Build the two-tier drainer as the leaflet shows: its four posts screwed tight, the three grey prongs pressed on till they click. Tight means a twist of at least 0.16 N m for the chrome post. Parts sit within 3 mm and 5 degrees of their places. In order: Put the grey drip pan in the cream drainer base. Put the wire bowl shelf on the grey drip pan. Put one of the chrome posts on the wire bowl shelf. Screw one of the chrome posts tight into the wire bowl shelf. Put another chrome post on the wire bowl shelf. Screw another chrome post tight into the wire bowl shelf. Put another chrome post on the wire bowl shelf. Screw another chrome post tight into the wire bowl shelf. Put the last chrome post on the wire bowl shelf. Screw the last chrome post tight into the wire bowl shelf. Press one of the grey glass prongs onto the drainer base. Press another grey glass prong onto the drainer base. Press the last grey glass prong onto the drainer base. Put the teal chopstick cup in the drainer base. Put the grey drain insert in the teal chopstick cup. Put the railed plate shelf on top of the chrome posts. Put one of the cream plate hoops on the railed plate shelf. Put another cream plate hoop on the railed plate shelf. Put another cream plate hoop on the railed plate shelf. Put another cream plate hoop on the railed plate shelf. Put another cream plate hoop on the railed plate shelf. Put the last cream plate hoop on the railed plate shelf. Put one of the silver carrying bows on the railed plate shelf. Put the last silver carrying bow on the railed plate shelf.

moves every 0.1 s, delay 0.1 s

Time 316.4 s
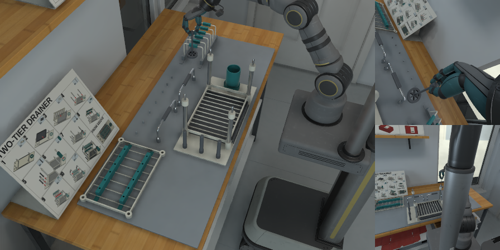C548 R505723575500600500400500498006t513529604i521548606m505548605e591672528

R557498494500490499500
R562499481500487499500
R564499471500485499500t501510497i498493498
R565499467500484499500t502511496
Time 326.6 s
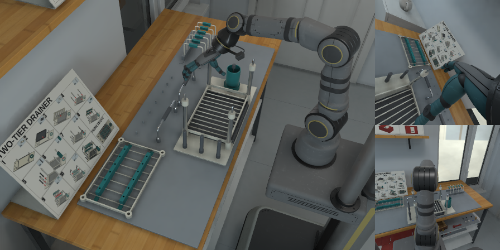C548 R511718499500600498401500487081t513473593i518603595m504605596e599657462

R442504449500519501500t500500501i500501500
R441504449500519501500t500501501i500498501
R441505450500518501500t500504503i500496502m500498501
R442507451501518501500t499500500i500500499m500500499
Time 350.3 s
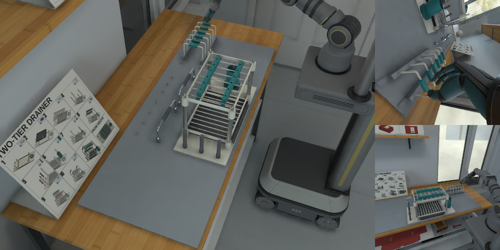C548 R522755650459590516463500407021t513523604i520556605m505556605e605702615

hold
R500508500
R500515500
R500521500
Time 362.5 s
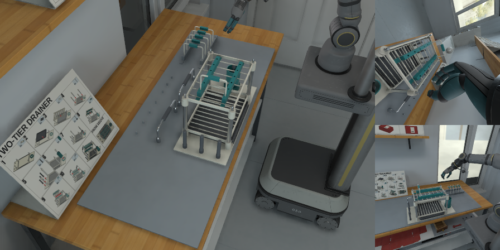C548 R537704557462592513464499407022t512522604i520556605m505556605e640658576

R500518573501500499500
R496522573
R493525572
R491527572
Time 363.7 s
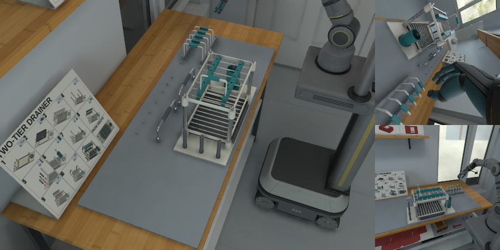C548 R532724619463592513464500407022t512522604i520556605m505556605e618671596

R477542548
R472547535
R470549524
R475546514
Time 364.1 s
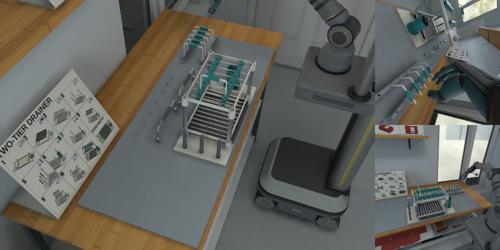C548 R527735636464592513465500406022t512522604i520556605m505556605e609686607

R481541508
R488535504
R493528502
R497519501
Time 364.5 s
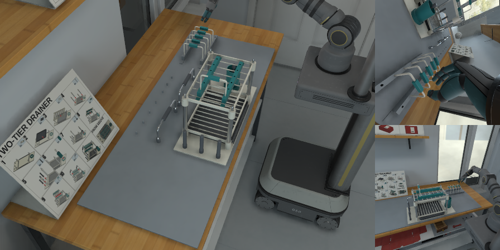C548 R519749641464592514464500407022t512522604i520556605m505556605e604700612

hold
hold
hold
hold
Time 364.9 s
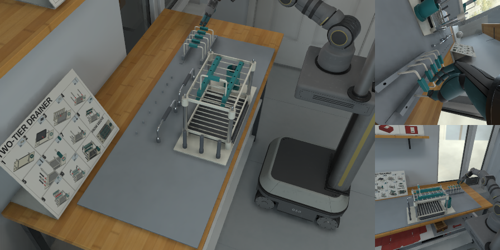C548 R518755641463592514464500407022t512522604i520556605m505556605e603702612

hold
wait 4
R502507499500501500500
R503515499
R503520499
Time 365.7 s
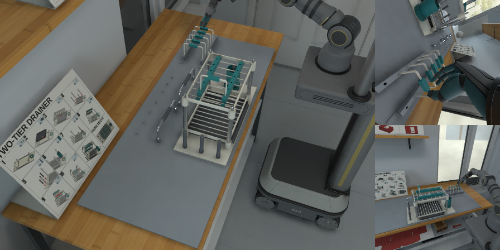C548 R518756641463592514464500407022t512522604i520556605m505556605e603702612

R502520500
R501514500
R501508500
hold
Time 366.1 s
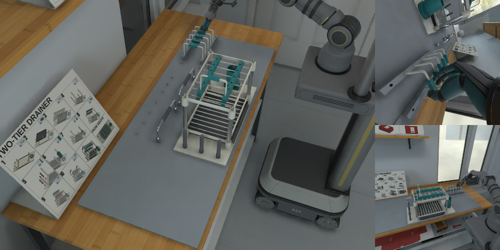C548 R519761641463592514464500407022t512522604i520556605m505556605e603702612

Rt500503500i500498500m500498500
Rt500505500i500496500m500496500
Ri500496500m500496500
Rt500504500i500496500m500496500
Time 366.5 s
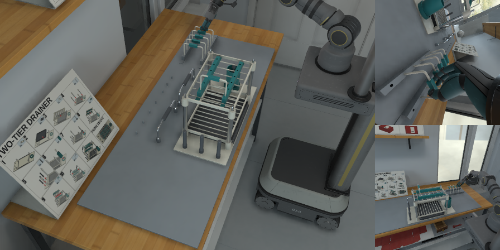C548 R519761641463592514463499407016t512525604i520553605m505553605e603702612

Rt500503500i500496500m500496500
Rt500503500i500496500m500496500
Rt500499500i500496500m500501500
Rt500501500i500499500m501500500
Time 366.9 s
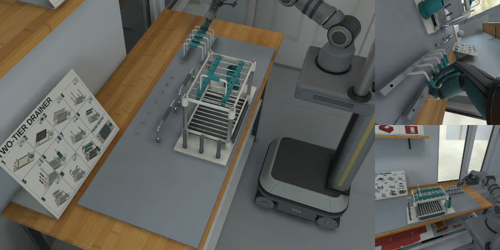C548 R519761641463592514463499407010t512527605i520549605m505549605e603702612

Rt501506498i499499499m500499499
Rt501510497i499498499m500497499
Rt501512496i499496498m500496498
Rt501510497i499495498
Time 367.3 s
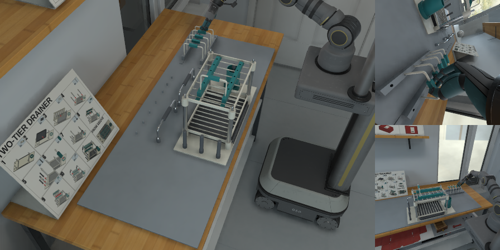C548 R519761641463592514463500407008t513528604i520549605m505549604e603702612

hold
Rm500496499
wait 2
R500488501
R501474500
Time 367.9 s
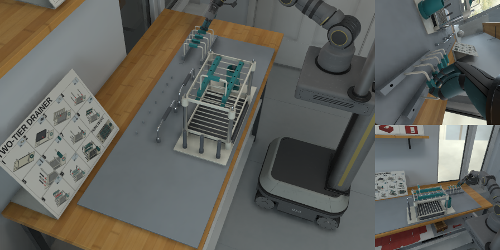C548 R519761641463592514463500407008t513529604i519549605m505549605e603702612

R505458499t501508498i500497499m500497499
R511449496t500506498
R520442491
R527439486
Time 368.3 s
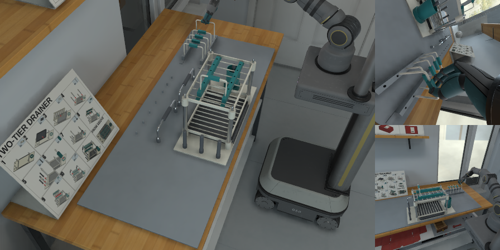C548 R520750641463592514463500407008t513528604i520549605m505549605e605697611

R530440477500500499500e526443473
R529445467t501508498e528446468
R524452454t501509498i499496499m500496498
R519459443t501510497
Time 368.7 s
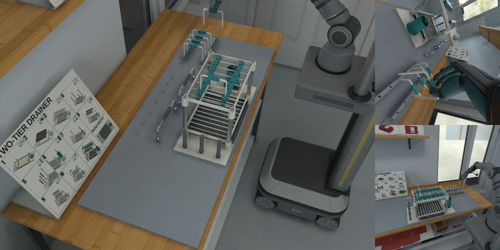C548 R529733634463592515463500407008t513528604i520549605m505549605e612681605

R515464435
R512468430i499495498m499495498
R511469428
R510470427
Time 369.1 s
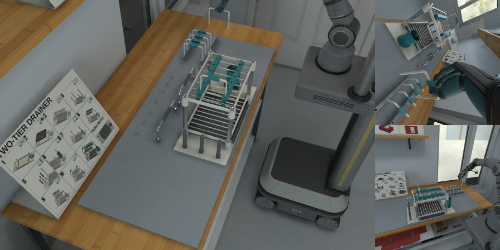C548 R533723617464592515463500407008t513529604i520549605m506549605e621668593

R510470427
R510470428
R510470428
R510470428
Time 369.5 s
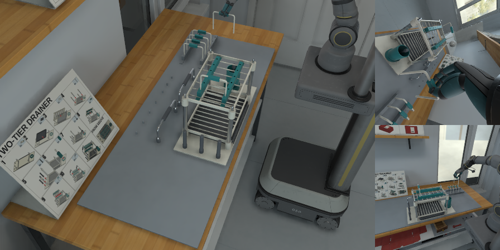C548 R536713592464592515463500407008t513529604i520549605m505549605e631661583

R508472427
R505475427
R500479426t500506498i500497499m500497499
R495484426
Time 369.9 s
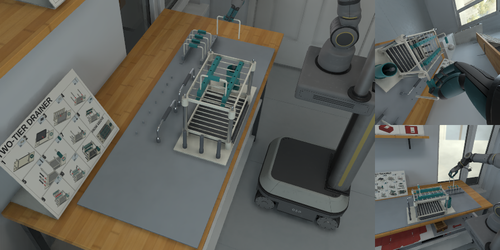C548 R539704570464592515463501407008t513529604i520549605m505549605e639658578

R489490425
R485494425
R482498424
R481499424
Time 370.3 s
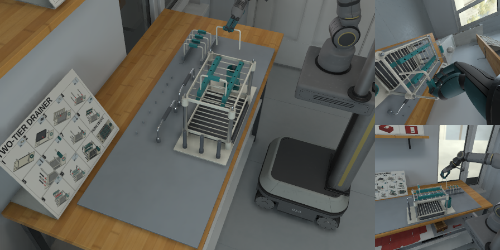C548 R536701548464592515463501407008t513528604i520549605m505549605e638658575

R480500424t500508498m500496498
R480499424t501510497i499496499m500495498
R480500426
R481500429
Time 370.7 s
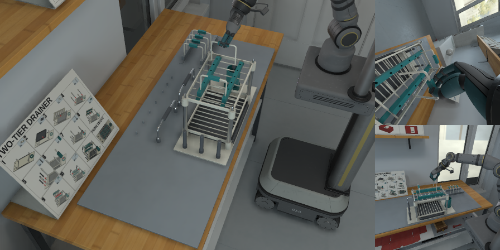C548 R530701525465592515463501407008t513529604i520549605m506549605e628662570

R484502439
R487505451
R492510468
R495513482
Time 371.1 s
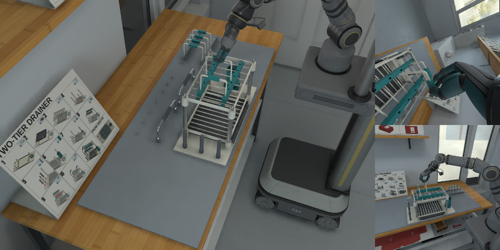C548 R525702506465592515463501407008t513529604i520549605m506549605e618668562

R498511492t500506498i500497499m499496498
R499507498
hold
Rm500497499
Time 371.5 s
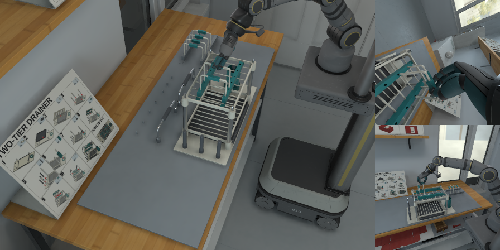C548 R524706503464592515463500407008t513528604i520549605m505549605e616670560

hold
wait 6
R500499502
hold
hold
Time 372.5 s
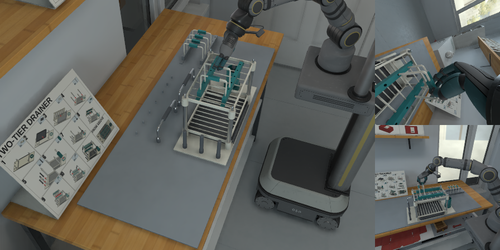C548 R524706503464592515463500407008t513528604i521549605m505549605e616670560

R500499502499499502500
R501500502499499503500
R502500503498499503500
R502501503498499503500
